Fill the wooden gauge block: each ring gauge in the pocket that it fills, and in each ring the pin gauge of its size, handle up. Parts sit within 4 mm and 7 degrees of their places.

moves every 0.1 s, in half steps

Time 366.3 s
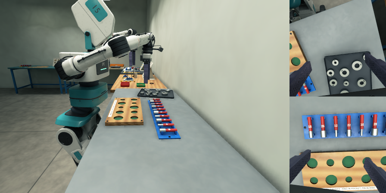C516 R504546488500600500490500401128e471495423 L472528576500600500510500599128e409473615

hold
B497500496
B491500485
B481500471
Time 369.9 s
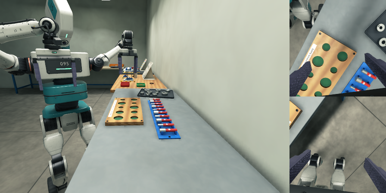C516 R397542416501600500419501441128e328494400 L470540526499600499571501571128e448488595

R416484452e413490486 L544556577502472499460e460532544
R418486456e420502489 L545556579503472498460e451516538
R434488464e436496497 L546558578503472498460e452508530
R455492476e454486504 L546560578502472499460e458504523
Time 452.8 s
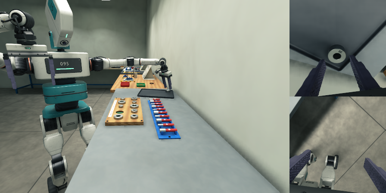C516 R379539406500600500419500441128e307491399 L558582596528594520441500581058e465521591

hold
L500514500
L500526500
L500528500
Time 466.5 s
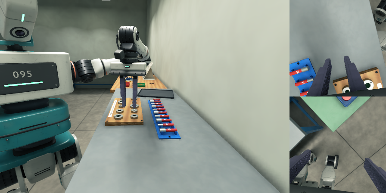C516 R423539291500600500430500429128e353491272 L486554391500600500400500508031e495508463

B516501579
B515501576
B515501573
B514501570
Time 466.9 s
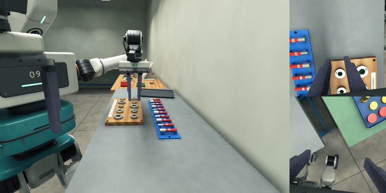C516 R451539301500600500448500414128e388491266 L489554412500600500401500484031e481508484

B513501566
B512501561
L500500500 B511501556
R499500498 B510500551
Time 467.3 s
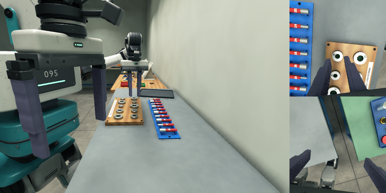C516 R471539313500600500465500406128e416491267 L488554430500600500406500466031e466508499

B509500546
L499500498 B508500540
B507500533
B506500527
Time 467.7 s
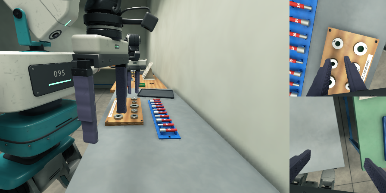C516 R482539322500600500476500403128e434491270 L485554440500600500411500455031e455508507

R499500498 B504500521
L502500499 B503500514
R497500500 B502500507
hold
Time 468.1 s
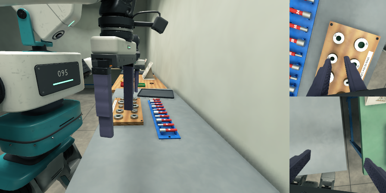C516 R487539327500600500482500402128e440491272 L484554445500600500413500450031e451507509

hold
hold
hold
hold
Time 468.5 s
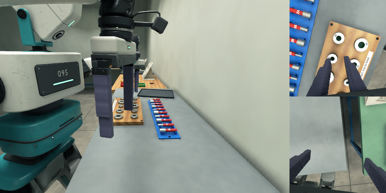C516 R487539327500600500482500402128e440491272 L484554445500600500413500450031e451507509

L507516513500498500500
L514532529500492500500
L526536553501480502500
L537530572504470502500
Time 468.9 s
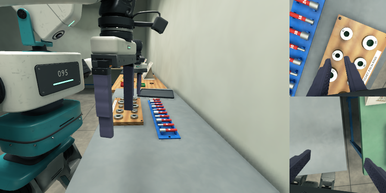C516 R487539327500600500482500402128e440491272 L487559451500600500417500444031e448512512

L542526581505464504500
L543522583504462502500
L543518583504462502500
L544516584504462502500
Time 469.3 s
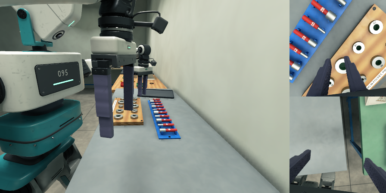C516 R487539327500600500482500402128e440491272 L498565471496600502439499421031e443516514

L546514583505462504500
L544514584505462504500
L543514583504462502500
L544514581502462503500e513492493
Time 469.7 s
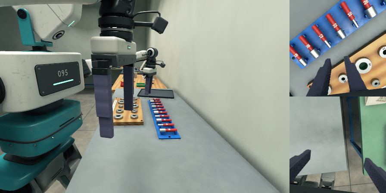C516 R487539327500600500482500402128e440491272 L507568490492600502464499407031e444517514

L546516583502462503500e520488490
L547516582504462502500
L543520580502462503500
L544524577502462503500
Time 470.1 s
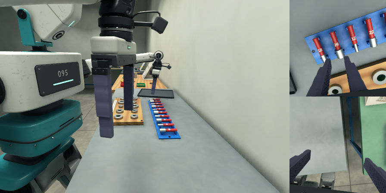C516 R487539327500600500482500402128e440491272 L516572507487599500492499400031e449515511

L538530566504468502500
L530534552503476500500
L519534533502486499500
L511532515502494499500
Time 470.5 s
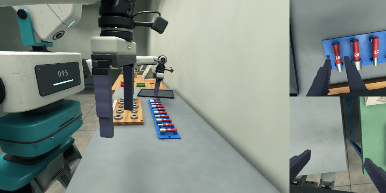C516 R487539327500600500482500402128e440491272 L522579517486599498508499400031e457515507

L505520504502498499500
hold
L502500499
hold
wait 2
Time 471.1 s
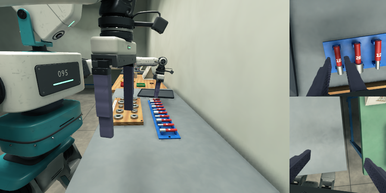C516 R487539327500600500482500402128e440491272 L522581517486599499508500400031e457516507

L499520498
L500540497
L500542497
L502532499
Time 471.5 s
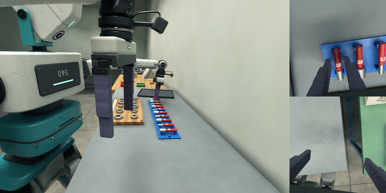C516 R487539327500600500482500402128e440491272 L522588517486599499508500400031e457518507

L500516500
L500506500
hold
L500500500500500500476
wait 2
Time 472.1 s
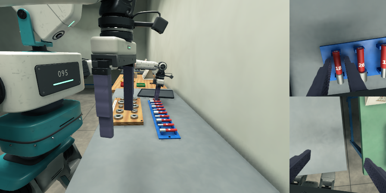C516 R487539327500600500482500402128e440491272 L522590517486599499508500400031e457519507

hold
hold
hold
L500496500
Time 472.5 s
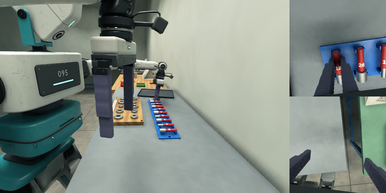C516 R487539327500600500482500402128e440491272 L522590517486599499508500400014e457519507

L500476500
L499454496498502497500
L495444484495508489500
L492444471490512480500
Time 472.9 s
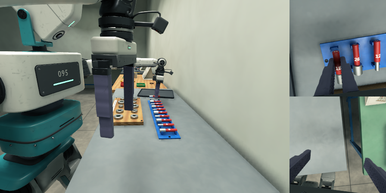C516 R487539327500600500482500402128e440491272 L522582515490599498506498400014e454517509

L487454458486516473500
L484468447483518473500
L482480441483518473500
L480486438482518471500
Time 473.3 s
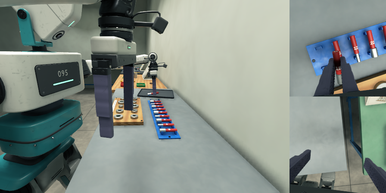C516 R487539327500600500482500402128e440491272 L519574505510599487491488401014e438521516

L480490438482518471500
L480494438482520471500
L480496438483520470500e429536507
L477496438483518470500e431542503
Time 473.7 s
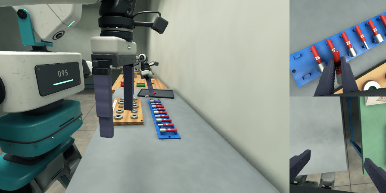C516 R487539327500600500482500402128e440491272 L514572491529592473474480406014e422528520

L477496438482518471500
L477496438482520471500
L477494438483520470500
L477494438483518470500
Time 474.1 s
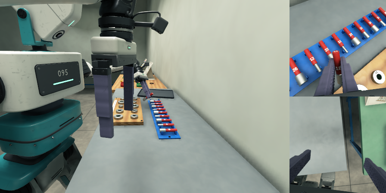C516 R487539327500600500482500402128e440491272 L509571478543579457456477413014e408536519

L475494439483518470500e445546483
L475492439483520470500e450550479
L475492439483520470500e454546477
L474492440482520471500e457544475
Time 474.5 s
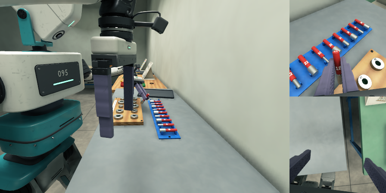C516 R487539327500600500482500402128e440491272 L504570464552562441439479424014e396546515

L473492438482518471500e459548471
L473492438483518470500e463552465
L473492438483520470500e469544468
L471492440483520470500e471526474
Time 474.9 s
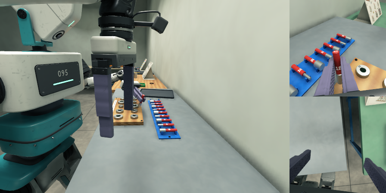C516 R487539327500600500482500402128e440491272 L498568451555541427425485436014e388556508

L471492440486518471500e473514480
L469492441486518471500e478510484
L469492441486518473500e485506489
L469496444486514478500e491498494
